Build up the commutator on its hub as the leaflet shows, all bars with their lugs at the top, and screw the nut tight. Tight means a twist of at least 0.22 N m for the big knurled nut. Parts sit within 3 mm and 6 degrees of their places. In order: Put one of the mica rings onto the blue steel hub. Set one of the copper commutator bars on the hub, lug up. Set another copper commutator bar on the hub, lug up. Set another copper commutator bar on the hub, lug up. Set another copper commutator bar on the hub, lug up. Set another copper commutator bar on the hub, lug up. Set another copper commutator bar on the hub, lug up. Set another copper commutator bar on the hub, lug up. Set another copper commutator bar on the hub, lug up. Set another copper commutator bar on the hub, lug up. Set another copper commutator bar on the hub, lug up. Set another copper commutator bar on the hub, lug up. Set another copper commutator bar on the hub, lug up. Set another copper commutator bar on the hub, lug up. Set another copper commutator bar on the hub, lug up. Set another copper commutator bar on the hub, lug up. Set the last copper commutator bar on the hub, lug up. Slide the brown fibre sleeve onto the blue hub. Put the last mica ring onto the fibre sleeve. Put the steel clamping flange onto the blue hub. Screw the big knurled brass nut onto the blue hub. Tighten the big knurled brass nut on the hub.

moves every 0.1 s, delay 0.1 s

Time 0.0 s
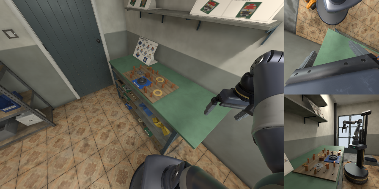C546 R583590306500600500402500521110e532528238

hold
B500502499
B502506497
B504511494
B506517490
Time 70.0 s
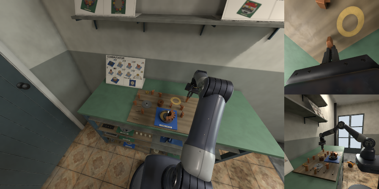C546 R598654392499600501416499554005e568561317

R464479475499501500500
R461485473
R460487473500501500500
R461488473
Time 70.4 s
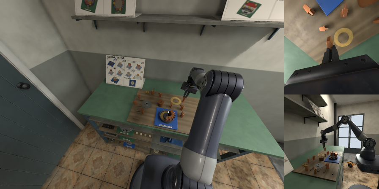C546 R583646381500600500416500555005e559548307

R460489472499501501500
R460490472499501501500
R461491473
R466493476500501500500
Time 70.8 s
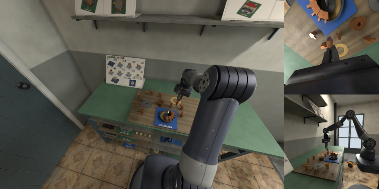C546 R565642370500600500417500556005e550539296

R473496481
R483500488
R491503493
R496502496
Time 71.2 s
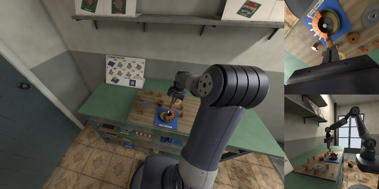C546 R555641363500600500418500557005e547536292

R499500498
hold
hold
hold
R501503499
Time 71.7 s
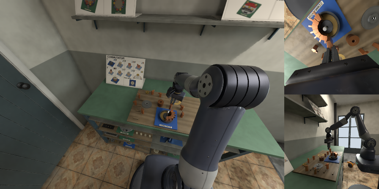C546 R554641362500600500418500557005e547536291

R501507499
R501513498
R500518498
R500518498
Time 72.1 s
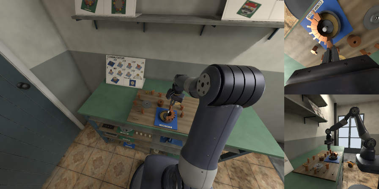C546 R554647362500600500418500557005e547538294

R500516497
R501514497
R501512499
R500509499
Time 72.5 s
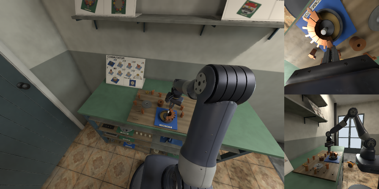C546 R554654361500600500418500557005e548539297

R500508499500501500510
R500504499500501500506
hold
hold
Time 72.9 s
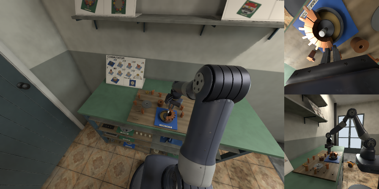C546 R554656361500600500418500558011e548540299

hold
hold
R500487499
R502477500500498500511
R507482502500489500500
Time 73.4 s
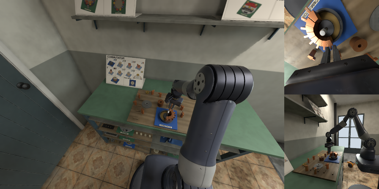C546 R554651361500600500417500556016e547539296

R513494505500480500500
R517499508500473500500
R519500509500469500500
R520500509500468500500
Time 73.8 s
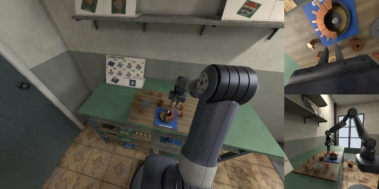C546 R561650365500600500402500522022e550540298

R521499509500468500500
R520499509500468500500
R520500509500468500500
R520501509500468500500
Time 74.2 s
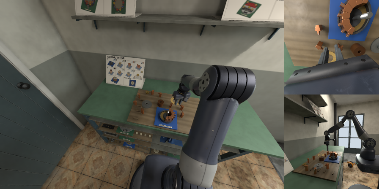C546 R570650369499600500404499473022e554543301

R519501508500470500500
R516502507501474500500
R513504506501479499500
R508504504500486499500
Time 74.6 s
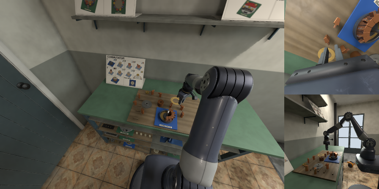C546 R577651373499600500422499438022e558546305

R504505501500493500500
R502503500500497500500
hold
hold
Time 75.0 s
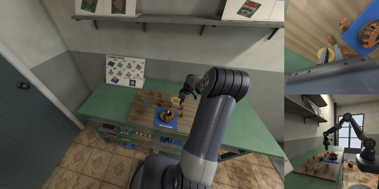C546 R578653373500600499426499433022e559547306

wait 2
R500506498
R500513498
R500516498
R500516499
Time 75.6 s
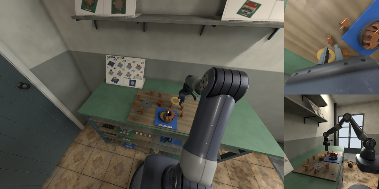C546 R578656373500600499426499433022e559548308

R500512499501501500500
R500508499
hold
hold
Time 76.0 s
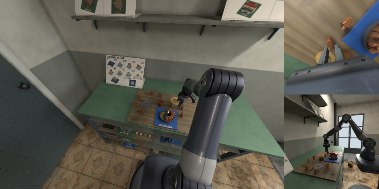C546 R578661373500600500426500433022e560550309

R500499499500500500478
hold
hold
hold
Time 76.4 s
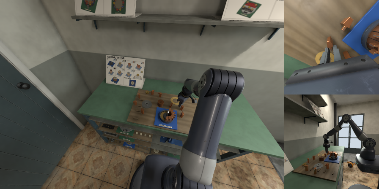C546 R578661373500600500426500433006e560550309

hold
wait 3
R500491499
R499481499500498500500
R497466496500494500500
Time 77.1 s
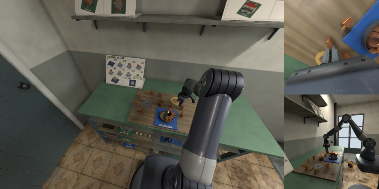C546 R578659373500600500426500433005e559548308

R493455492500489500500
R485453485500481500500
R477461480500472500500
R473471476500467500500
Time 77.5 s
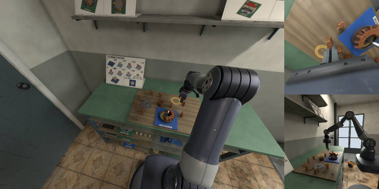C546 R573641369500600500443500418005e554539295

R472480474499465500500
R471486473499464500500
R470490473500464500500
R470491474500465500500
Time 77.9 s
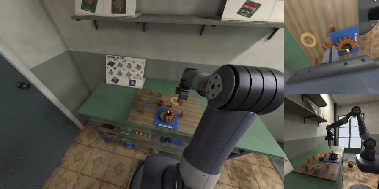C546 R561633358500600500493500400005e547533283

R470491473500465500500
R470493473500464500500
R471496474500464500500
R472502475499465500500
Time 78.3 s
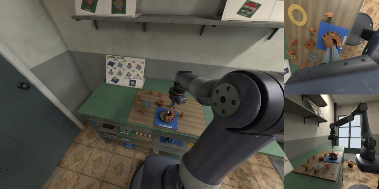C546 R547630346501600500546500411005e543529271

R474509477499468500500
R480518482500475501500
R488524488500484501500
R495521494500492500500
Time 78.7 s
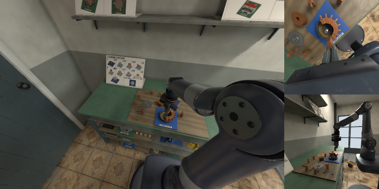C546 R537636338500600500579500438005e541528269

R498514498500496500500
R500506499
hold
hold
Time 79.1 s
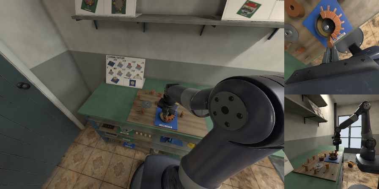C546 R536641336500600499582499443005e541529271

hold
hold
R501503500
R501507500500501500500
R501513500
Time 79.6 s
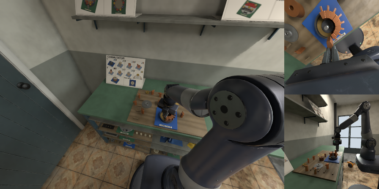C546 R536643337500600499582499442005e541529273

R502517500
R503518500
R503516500501500500500
R502514500
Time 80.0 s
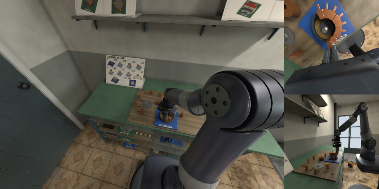C546 R537651337500600500582500442005e541531278

R501512500
R500510499
R500508499500500500510
R501504499500500500506
